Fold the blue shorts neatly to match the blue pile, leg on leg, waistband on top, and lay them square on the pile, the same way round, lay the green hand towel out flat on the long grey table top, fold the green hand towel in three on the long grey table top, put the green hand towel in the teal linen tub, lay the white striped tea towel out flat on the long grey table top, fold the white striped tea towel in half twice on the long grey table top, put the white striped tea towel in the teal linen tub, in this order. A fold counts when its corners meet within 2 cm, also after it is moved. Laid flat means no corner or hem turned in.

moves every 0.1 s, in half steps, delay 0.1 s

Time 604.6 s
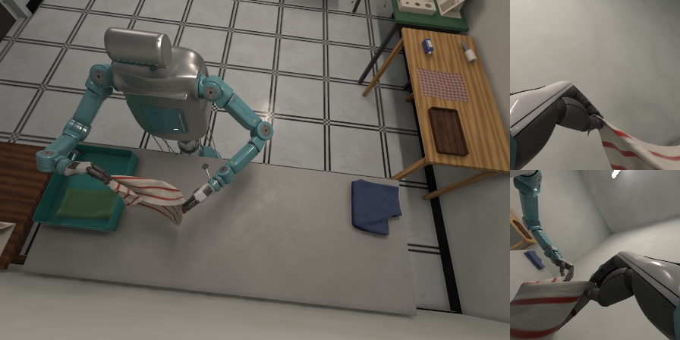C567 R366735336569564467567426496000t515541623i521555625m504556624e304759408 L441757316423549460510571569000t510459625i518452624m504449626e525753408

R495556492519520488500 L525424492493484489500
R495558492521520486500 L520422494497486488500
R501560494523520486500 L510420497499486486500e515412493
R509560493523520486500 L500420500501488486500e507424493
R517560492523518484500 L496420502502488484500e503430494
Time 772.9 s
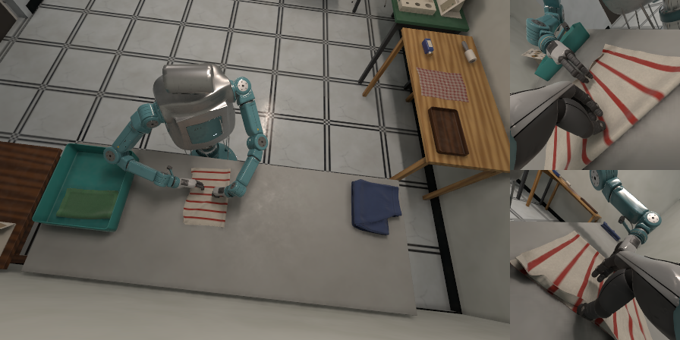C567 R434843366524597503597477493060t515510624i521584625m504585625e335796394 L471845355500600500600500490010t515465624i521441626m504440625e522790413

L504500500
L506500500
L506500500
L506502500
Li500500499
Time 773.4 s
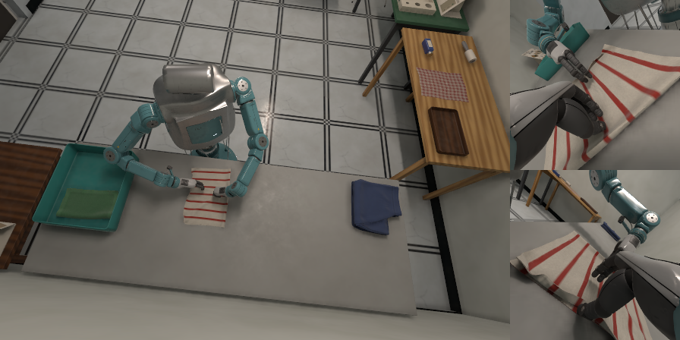C567 R434843366524597503597477493060t515509624i521584625m504585625e335796394 L472845355500600500600500490009t515466624i521441626m505441625e523790414

L504500498
hold
Rt499498500 L500500500
Li500500501
hold
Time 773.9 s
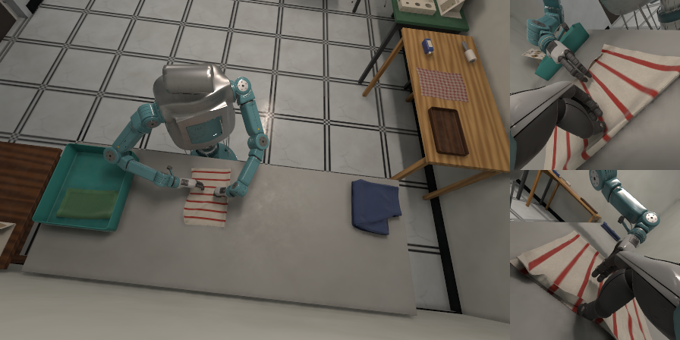C567 R434843366524597503597477493060t515509624i521584625m504585625e335796394 L473845355500600500600500490009t515466624i521441625m505441625e523790414

hold
L498496500
L496492500i500499500
L494488502
L490488503
L483492507
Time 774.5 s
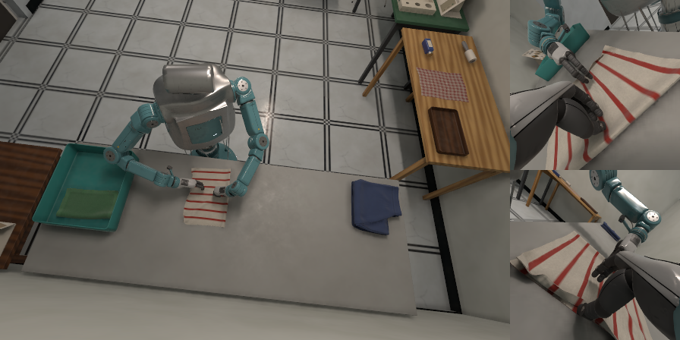C567 R434843366524597503597477493060t515509624i521584625m504585625e335796394 L472843355500600500600500490010t515466624i521441625m505441625e523789414

L479498509
L477500508
L477500508
L475500510
L477502510
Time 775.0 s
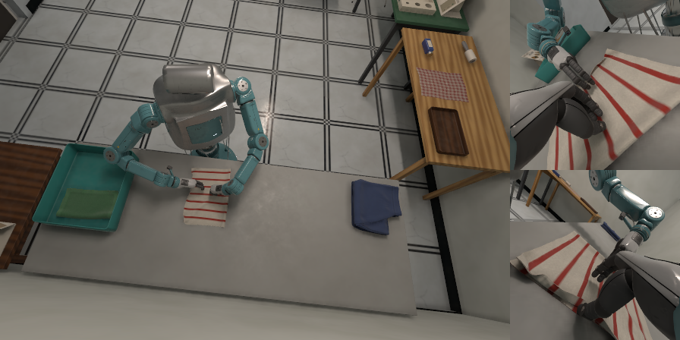C567 R434843366524597503597477493060t515509624i521584625m504585625e335796394 L468842357500600500600500490010t515466624i521441626m505441625e523790414

L481504511502500502500
L485506509
L490508505
L494508504
L498506502
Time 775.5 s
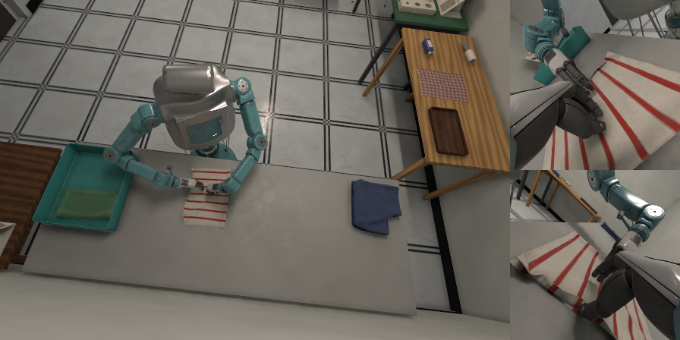C567 R434843366524597503597477493060t515509624i521584625m504585625e335796394 L462843360499600501600501490010t515466624i521441626m505441625e521792415

Rt500498500
hold
hold
L500502500
L500506500
L500508500
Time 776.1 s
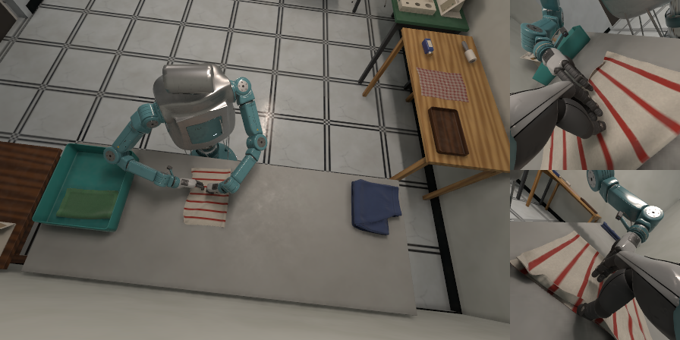C567 R434843366524597503597477493060t515509624i521584625m504585625e335796394 L462844360499600501600501490010t515466624i521441626m505441625e521792415

L502508500
L502506500
L504506500
L506504498t501499500m499499500
L508504499
L508502499i500501500
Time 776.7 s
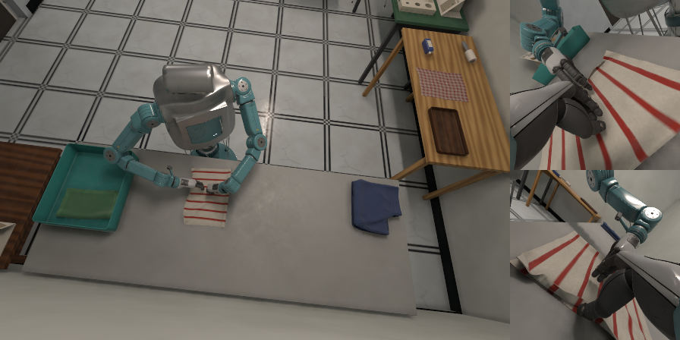C567 R434843366524597503597476493060t515509624i521584625m504585625e335796394 L463845360499600501599501490009t515465624i521440626m504441625e521793415

L508502499t500501501
L508504499
L508502499
L508502501i500502499
L508504501
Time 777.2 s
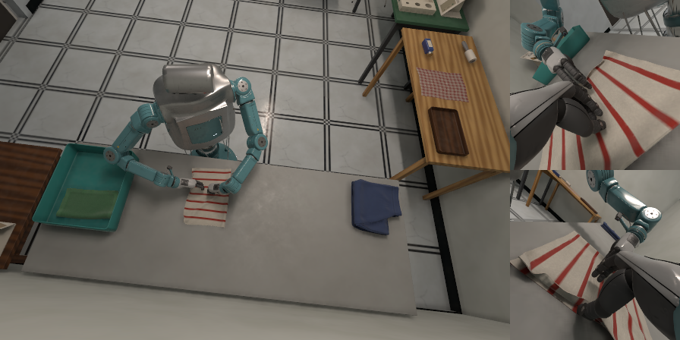C567 R434843366524597503597476493060t515509624i521584625m504585625e335796394 L464845360499600501600501490009t515464625i521440626m504440625e522793415

L506502498t500502500
L506502498m501501500
Li500499500
Lt500503501
hold
hold
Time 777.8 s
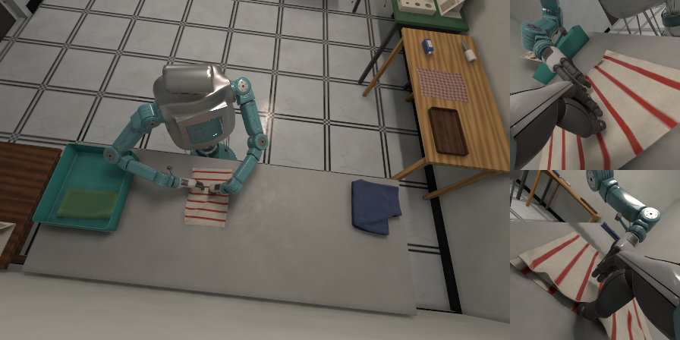C567 R434843366524597503597476493060t515509624i521584625m504585625e335796394 L465845360499600501600501490008t515465624i521442625m504441625e523793415

R496504500 L502496500t500503500
R492502501 L502488500
R486500501 L500476498
R480496501t499497500 L498470498t500499500
R478488496 L502472498500492500500
R478482492t500499500 L504478496500486500500
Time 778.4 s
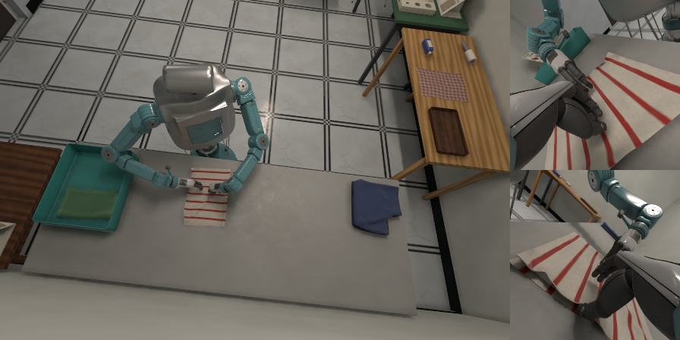C567 R431843366524597503597476493061t515508624i521584625m504585625e333794395 L465841360499600501600501490011t515467624i521441625m505441625e524791415

R483482489t500501500 L507484492500482500500t500499500
R485486487t500502500 L507488490498480498500
R487488483 L507492492498478498500
R489488485 L507494492500480500500
R491488483 L507496492500480502500
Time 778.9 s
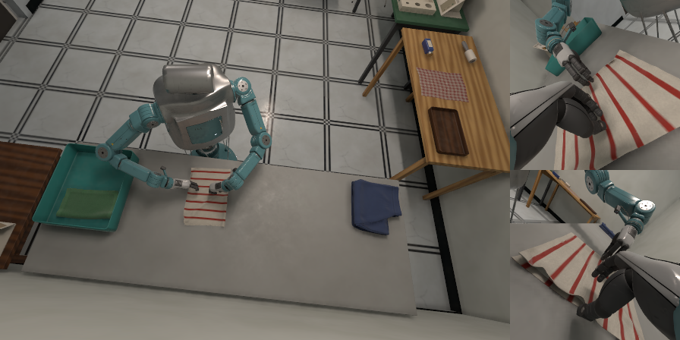C567 R427839363524597503597476493061t515509624i521584625m504585625e329788394 L467837358501600500600499507009t515466624i521441625m505441625e528791417

R489492481 L509496493500480500500
R490494477 L507494492500480500500
R490496475 L507494492498480500500
R490496471 L507494492498478500500
R488496469498500500500 L507494492498478500500
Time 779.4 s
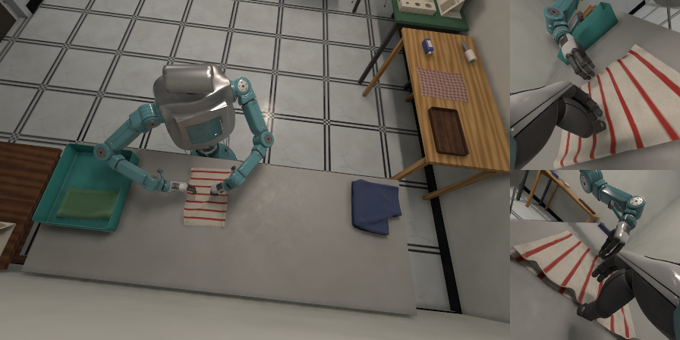C567 R424836357524597503597476493061t515509624i521584625m504585625e329786392 L469835356500600499597500525009t515465624i521441625m505441625e531792419

R489496465 L507494492498480500500
R489498463 L507494492498482502500
R491498461498500500500 L507494492498482502500
R491498461 L507496492496482502500
R491498461498500502500 L506496494496484500500
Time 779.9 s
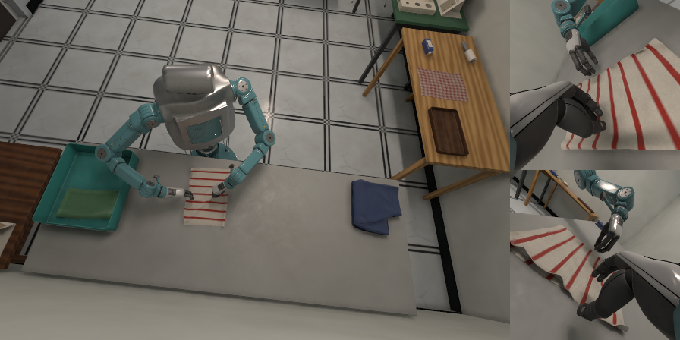C567 R421836348524597502597476494061t515509624i521584625m504585625e331787390 L471834354500600498591501542009t515465624i521441625m505441625e533793421

R491500461498500502500 L506496494496486500500
R493500461 L504496494496486502500
R493498461498500500500 L504498496496486502500
R495498462496500502500 L504498496498486502500e508500507
R495500462 L504500496498488502500
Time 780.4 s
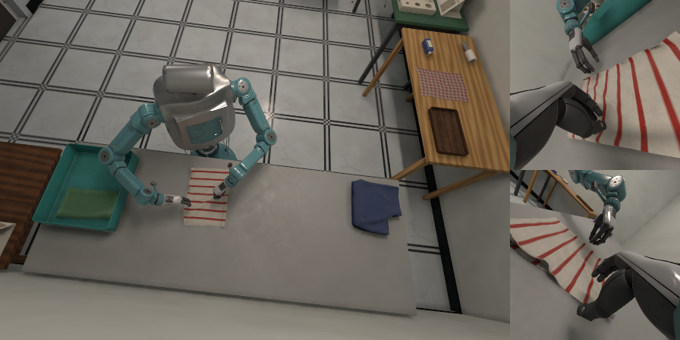C567 R419835339524597501597476494061t515509624i521584625m504585625e334789387 L472833352500600494585503553009t515465624i521441625m505441625e535794424

R495500464 L504500496496490500500
R496500468498502500500 L502500496496490500500
R498500474 L502498496498492500500
R497500482 L500500498498494502500
R499500490
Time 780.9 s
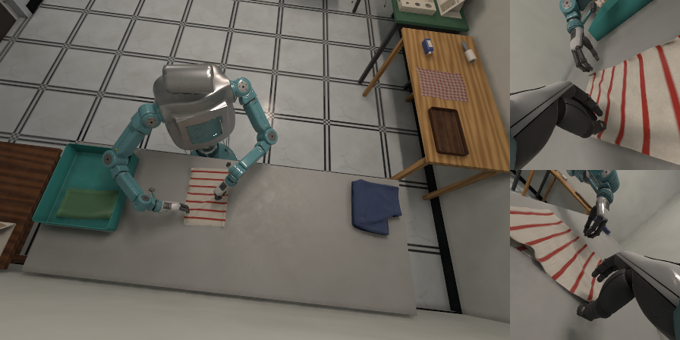C567 R418835329523597498597476494061t515509624i521584625m504585625e339791383 L473832351500600492578505562009t515465624i521441625m505441625e536794425

L500500500500500500500
hold
hold
R500502498 L498500496
R502504496 L497500492498502498500
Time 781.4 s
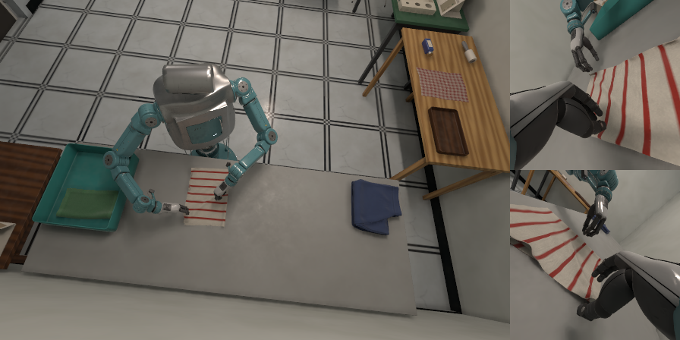C567 R417835327523597498597477494061t515509624i521584625m504585625e339791383 L473832351499600491578506563009t515465624i521441625m505441625e536795425

R503508492 L495502488496502498500
R503510490 L493502483494502498500
R503510490 L491502479494504496500
R505510490 L491502479494504496500
R505510490 L491504479494504496500
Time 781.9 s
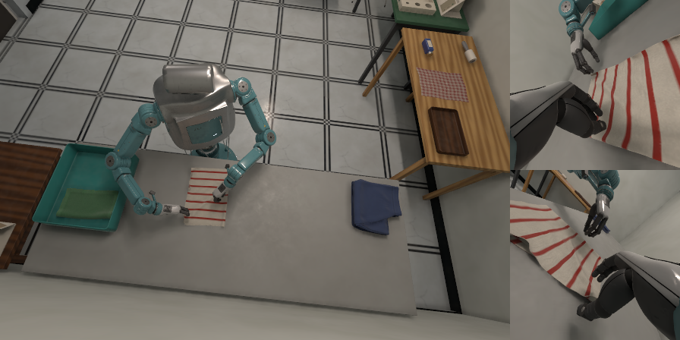C567 R418837326523597498597477494061t515509624i521584625m504585625e341793382 L472833347502599488579506561009t515465624i521441625m505441625e534794423

R507510490 L491506479494504496500
R507510490 L489504479494504496500
R505510492 L489504479494504496500
R505508492500500498500 L489504479492504495500
R507508492 L490506477492504495500
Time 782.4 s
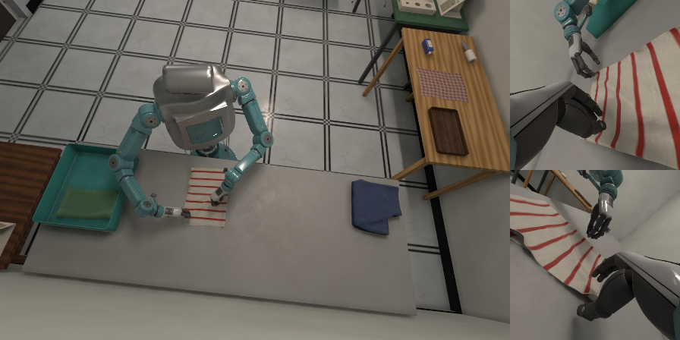C567 R419840323523597498597477494061t515509624i521584625m504585625e344794380 L469834341505598483582506558009t515465624i521441625m505441625e530793419

R509506493 L489506479494502496500
R506506494 L489506479494502496500
R506506494 L489506479494504494500
R508506497 L489506479494504494500
R508504497502500500500 L489506479492504495500
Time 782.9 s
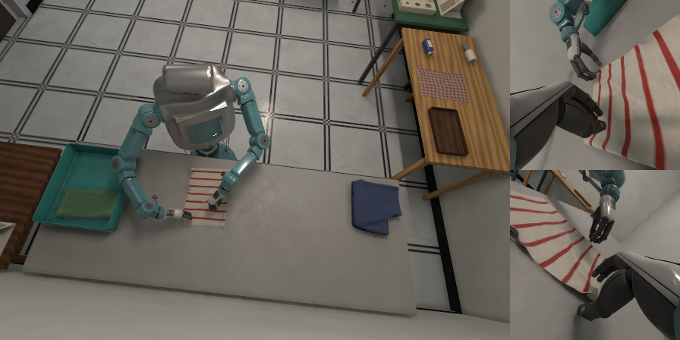C567 R421841322524597498597476494061t515509624i521584625m504585625e347796379 L467835336508597478583506555009t515465624i521441625m505441625e525792416

R506504496 L489508481492504495500
R506502498 L489508481494504496500
R508502501 L488506479492504493500
R508502501 L487508481492504493500
R508502499 L487510483492504493500
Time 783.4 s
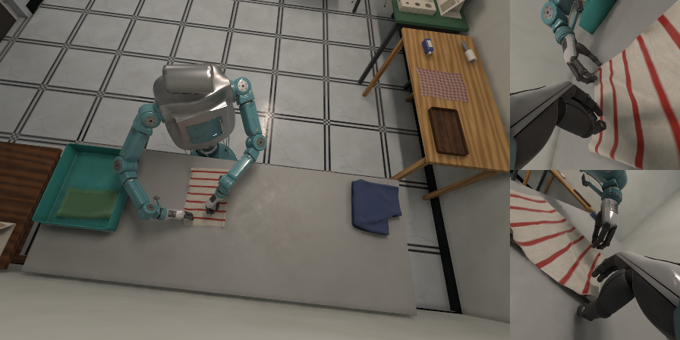C567 R423842321524597499597476494061t515509624i521584625m504585625e349797378 L464837331512595472585505552009t515465624i521441625m505441625e520791413

R510500499 L489510481492504493500e485492489
R510500499 L489510481492502493500e485488487
R510500499 L489512481e483486487
R512502499 L487510481496502498500e479486486
R516502499 L489512483e479488488
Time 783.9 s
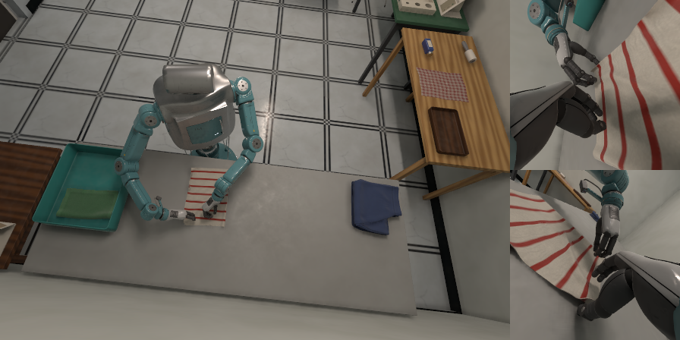C567 R426842321524597499597476494061t515509624i521584625m504585625e351797378 L461840325517592465587503549009t515465624i521441625m505441625e515789410

R518502497 L491514483e477488488
R520500497 L493512483e477488488
R520500497 L493510485e479490490
R516500499 L495510490e484492493
R512500499 L494508494e488492493
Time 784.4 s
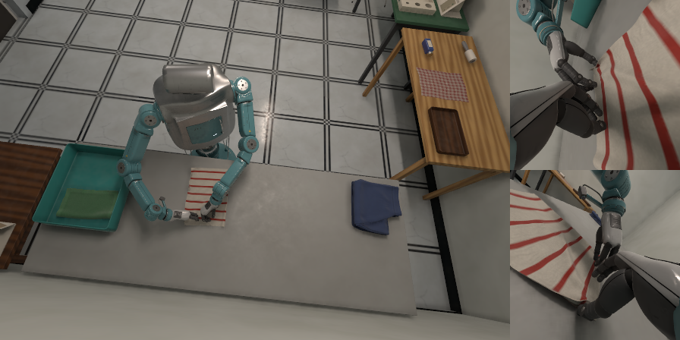C567 R430843320524597499597476494061t515509624i521584625m504585625e354798376 L458843320517592464588503548009t515465624i521441625m505441625e509786407

hold
hold
L500500500
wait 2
R502500500 L502500500
R504500500 L504500500
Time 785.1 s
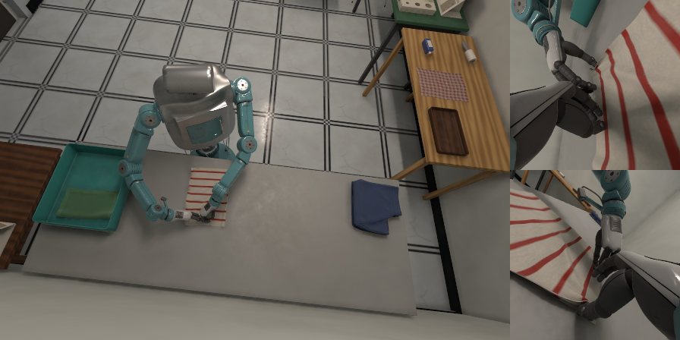C567 R432843320524597499597476494061t515509624i521584625m504585625e355799376 L458844319517592464588503548009t515465624i521441625m505441625e507784407

R504500500 L506500500e506490496
R504500500 L506502498e506488494
L506500498
R504500500 L506502498
R502500498
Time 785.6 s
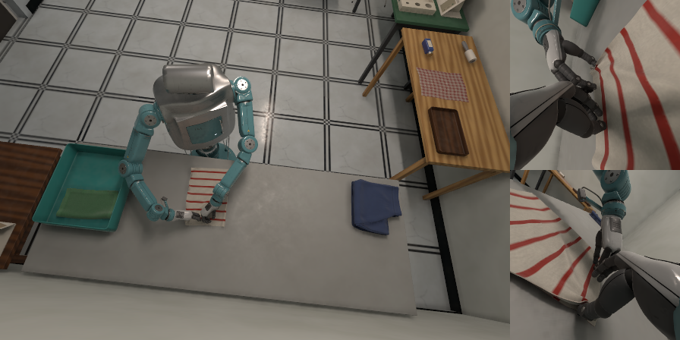C567 R433843320524597499597476494061t515509624i521584625m504585625e356799375 L459844319517592464588503548009t515465624i521441625m505441625e509783406

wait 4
R500504500
hold
R500506500
L500500500
Rt501500500
hold
hold
hold
